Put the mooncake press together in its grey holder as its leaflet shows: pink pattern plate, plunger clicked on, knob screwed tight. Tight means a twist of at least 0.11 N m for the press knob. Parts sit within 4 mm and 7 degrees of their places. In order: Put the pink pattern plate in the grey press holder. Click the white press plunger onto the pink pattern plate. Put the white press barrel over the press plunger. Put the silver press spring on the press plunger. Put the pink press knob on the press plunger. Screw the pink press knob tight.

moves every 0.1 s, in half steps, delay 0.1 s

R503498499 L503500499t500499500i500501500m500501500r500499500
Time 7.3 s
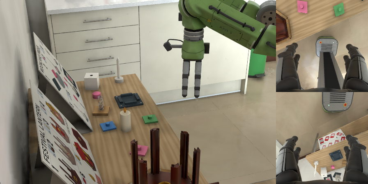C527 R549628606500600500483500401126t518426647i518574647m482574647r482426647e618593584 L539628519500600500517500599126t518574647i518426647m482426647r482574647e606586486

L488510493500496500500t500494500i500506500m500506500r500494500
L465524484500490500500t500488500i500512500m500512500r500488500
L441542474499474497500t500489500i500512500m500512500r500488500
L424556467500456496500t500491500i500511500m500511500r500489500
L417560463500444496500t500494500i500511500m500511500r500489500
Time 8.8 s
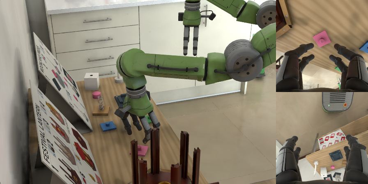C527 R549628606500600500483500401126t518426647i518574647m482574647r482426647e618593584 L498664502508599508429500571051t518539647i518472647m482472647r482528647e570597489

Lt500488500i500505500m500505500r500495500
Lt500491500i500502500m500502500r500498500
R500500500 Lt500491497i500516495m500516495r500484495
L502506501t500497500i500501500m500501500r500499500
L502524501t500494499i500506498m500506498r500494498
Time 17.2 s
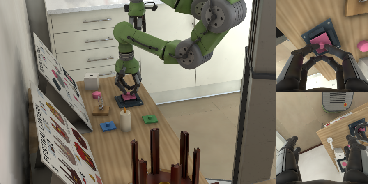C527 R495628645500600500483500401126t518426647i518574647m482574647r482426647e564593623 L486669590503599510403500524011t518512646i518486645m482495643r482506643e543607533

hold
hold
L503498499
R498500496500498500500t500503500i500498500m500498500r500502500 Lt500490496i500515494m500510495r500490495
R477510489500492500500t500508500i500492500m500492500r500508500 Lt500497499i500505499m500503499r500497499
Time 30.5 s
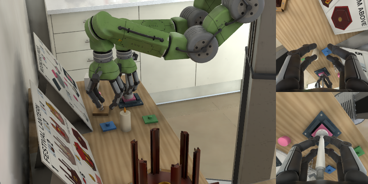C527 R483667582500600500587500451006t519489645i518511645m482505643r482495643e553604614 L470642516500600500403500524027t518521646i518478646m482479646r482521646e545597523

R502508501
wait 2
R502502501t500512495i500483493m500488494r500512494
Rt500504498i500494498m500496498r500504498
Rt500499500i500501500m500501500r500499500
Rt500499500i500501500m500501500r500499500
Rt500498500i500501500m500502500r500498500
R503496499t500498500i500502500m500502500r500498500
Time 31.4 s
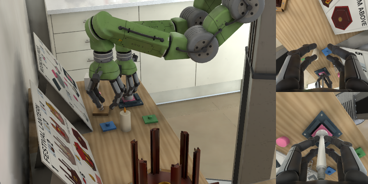C527 R483668582500600500588500452009t519487645i518513646m482507644r482493644e553604614 L470642516500600500403500524027t518521646i518478646m482479646r482521646e545597523

R503472499t500494500i500506500m500508500r500493500
R502444501t500487501i500513501m500515502r500485502e498478499 Le500502500
R502428501t500483501i500517501m500521503r500479503
R502422501t500481501i500519501m500523502r500477502
R502420501t500483500i500518500m500521501r500479501
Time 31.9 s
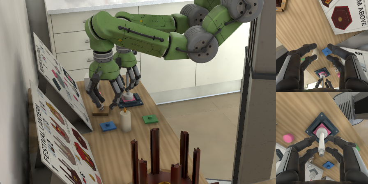C527 R483658582500600500588500452033t519475646i518524646m482520645r482480645e553601614 L470642516500600500403500524027t518521646i518478646m482479646r482521646e545597523

R501418503t500489500
R490426513501508498500m500508500r500492500
R475436527501520498500
R450462554501540498500
R430490575501558498500r500499500
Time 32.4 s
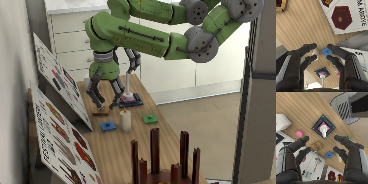C527 R480639585500600500584500446067t519458647i518541646m482541646r482459646e550594613 L471642515500600500403500524027t518521646i518478646m482479646r482521646e545597523

R421516583501568498500
R422528582500572500500
R423538580501572503500
R425544581501570503500
R426550579501566503500
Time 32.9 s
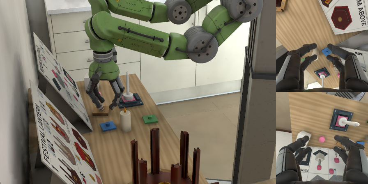C527 R460643605501600499539499408067t519458647i518541646m482542646r482458646e535594616 L470642516500600500403500524027t518521646i518478646m482479646r482521646e545597523

R431552573501558503500
R450552554501540503500
R472546532501522503500
R490528513
hold
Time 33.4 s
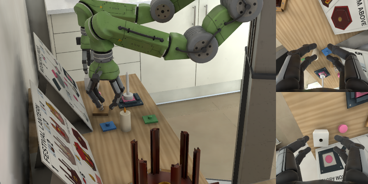C527 R445656621502600499497500400067t519458647i518541646m482542646r482458646e521594621 L470642516500600500403500524027t518521646i518478646m482479646r482521646e545597523

R503500499
R503500499501500503500
hold
hold
R497522501
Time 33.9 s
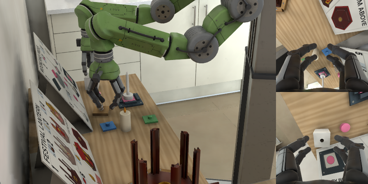C527 R444657621500600500496500400067t519458647i518541646m482542646r482458646e522594621 L471642516500600500403500524027t518521646i518478646m482479646r482521646e545597523

R496542500
R498548499
R502540501
R502522501
hold
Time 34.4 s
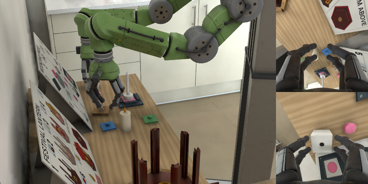C527 R443666621501600500496500400067t519458647i518541646m482542646r482458646e520595621 L470642516500600500403500524027t518521646i518478646m482479646r482521646e545597523

hold
hold
Rt500505500i500495500m500495500r500505500
hold
Rt500505500i500495500m500495500r500505500
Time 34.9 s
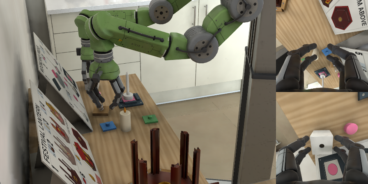C527 R443667621500600500496500400066t519459647i518541646m482541646r482459646e520595621 L470642516500600500403500524027t518521646i518478646m482479646r482521646e545597523

Rt500505500i500495500m500495500r500505500
Rt500505500i500495500m500495500r500505500
R504494500t500502500
R505472499t500511498i500484497m500484497r500516497
R510446494500498500500t500519495i500472492m500472492r500528492
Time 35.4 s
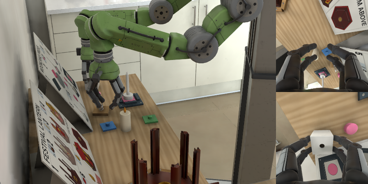C527 R443667621500600500496500400053t519465647i518535646m482535647r482465647e521595621 L470642516500600500403500524027t518521646i518478646m482479646r482521646e545597523

R530422476500492500500t500523494i500468490m500468490r500532490
R554412455501488498500t500520495i500472492m500472492r500528492
R571410442501486498500t500517495i500476493m500476493r500524493
R578416435501484498500t500514497i500479495m500479495r500521495
R582422432499480497500t500513497i500481496m500481496r500519496
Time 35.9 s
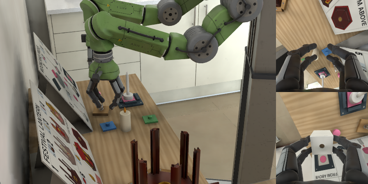C527 R453648613499600500503500400050t519467646i518533646m482533646r482467646e530596618 L470642516500600500403500524027t518521646i518478646m482479646r482521646e545597523

R582424432499480497500t500512497i500482496m500482496r500518496
R584430429499480497500t500511497i500483496m500483496r500517496
R585440427499480497500
R581462429499482497500
R573488436499486497500
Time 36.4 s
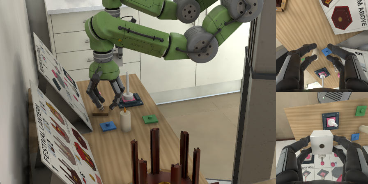C527 R474629595498600500521501402051t519466646i518533646m482533646r482467646e545593614 L470642516500600500403500524027t518521646i518478646m482479646r482521646e545597523

R548522458t500513498i500481496m500482496r500519496
R522546483
R506560497
R503560499
R503556499
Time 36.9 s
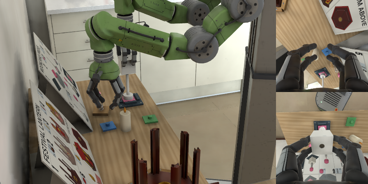C527 R484635586499600500527500404050t519467646i518533646m482533646r482467646e552597614 L470642516500600500403500524027t518521646i518478646m482479646r482521646e545597523

R504548500t500511497i500483496m500483496r500517496
R504528500m500484496
Ri500484497r500516497
Ri500483496r500517496
Rt500512498i500482496m500482496r500518496
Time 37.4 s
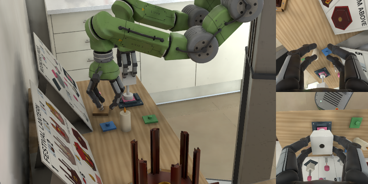C527 R485645586500600500527500404051t519466646i518533646m482533646r482467646e554603614 L471642516500600500403500524027t518521646i518478646m482479646r482521646e545597523

R502500501
R500512500
R500524500
R500530500
R502534501500502500500
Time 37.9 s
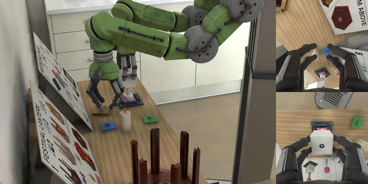C527 R484649586500600500527500404051t519466646i518533646m482533646r482467646e554604614 L470642516500600500403500524027t518521646i518478646m482479646r482521646e545597523

R502542501
R502550501
R503548502
R505540503
R505532503
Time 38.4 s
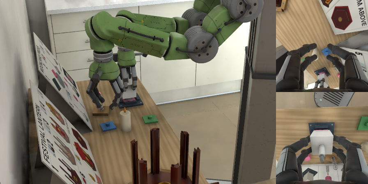C527 R484661586500600500526500403051t519466646i518533646m482533646r482467646e555607615 L470642516500600500403500524027t518521646i518478646m482479646r482521646e545597523

R503526502
R502516501i500483496m500483496r500517496
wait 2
Rt500509498i500487497m500487497r500513497
Rt500503499i500496499m500496499r500505499
Rt500499500i500501500m500501500r500499500
Rt500499500i500501500m500501500r500499500
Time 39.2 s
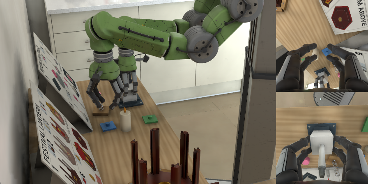C527 R484666586500600500526500403053t519465646i518534646m482534646r482466646e556608615 L470642516500600500403500524027t518521646i518478646m482479646r482521646e545597523

Rt500498500i500502500m500502500r500498500
R502496501t500498500i500502500m500502500r500498500
R502474501t500494500i500506500m500506500r500494500
R502448501i500506500m500506500r500494500
R502434501
R503428499
R502426501
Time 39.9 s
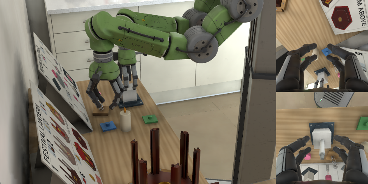C527 R484657586499600500526500403066t519459646i518541646m482541646r482459646e555607615 L470642516500600500403500524027t518521646i518478646m482479646r482521646e545597523

R500428500
R492434493501498498500
R481448484
R456476465501496498500
R431506448500494500500
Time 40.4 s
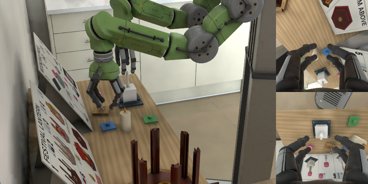C527 R482639584500600500527500404067t519459646i518541646m482541646r482458646e551600613 L471642516500600500403500524027t518521646i518478646m482479646r482521646e545597523

R418526438500492500500
R415536436499492502500
R419542436499492502500
R430546445498494503500
R452544463496496502500
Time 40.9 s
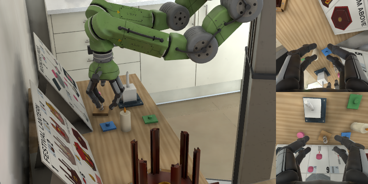C527 R462646569502600501533501406067t519458646i518541646m482542646r482458646e530596602 L470642515500600500403500524027t518521646i518478646m482479646r482521646e545597523

R476540481
R494524494
hold
R502500501498500503500
hold
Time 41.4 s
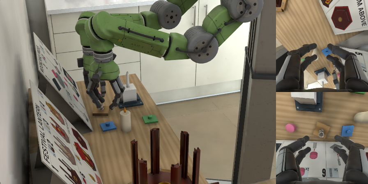C527 R455654563501600500535500406067t519458646i518541646m482542646r482458646e524593598 L470642515500600500403500524027t518521646i518478646m482479646r482521646e545597523

hold
R501522503t500503500i500497500m500497500r500503500
R498544503t500509500i500491500m500491500r500508500
R501548503t500512500i500488500m500488500r500512500
R502538501t500512500i500488500m500488500r500512500
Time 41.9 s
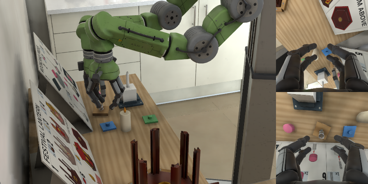C527 R454659563501600500535500406061t519462646i518539646m482539646r482461646e523594598 L470642515500600500403500524027t518521646i518478646m482479646r482521646e545597523

R503522502t500511500i500489500m500488500r500512500
Rt500503500i500496500m500496500r500504500
R503500502t500510498i500486497m500486497r500514497
Rt500502500i500497500m500497500r500503500
Rt500506498i500492498m500492498r500509498
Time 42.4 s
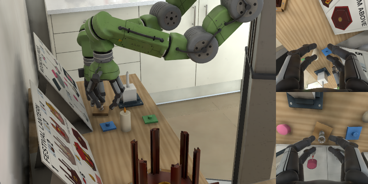C527 R454665564500600500535500406033t519476646i518524646m482524646r482475646e523595598 L470642515500600500403500524027t518521646i518478646m482479646r482521646e545597523

Rt500498501i500503502m500503502r500497502
Rt500503501i500498501m500498501r500502501
Rm500498501r500502501
Rt500504500i500496500m500496500r500504500
Rt500505500i500496500m500496500r500505500
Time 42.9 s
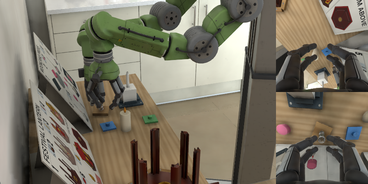C527 R454665564500600500535500406021t519481647i518519646m482518646r482481646e523595598 L470642515500600500403500524027t518521646i518478646m482479646r482521646e545597523

Ri500496500m500496500r500504500
Rt500501500i500498500m500498500r500502500
R502486501t500504498i500493498m500493498r500507498
R502464501t500508497i500488496m500489496r500511496
R504442505t500509496i500488495m500489495r500511495
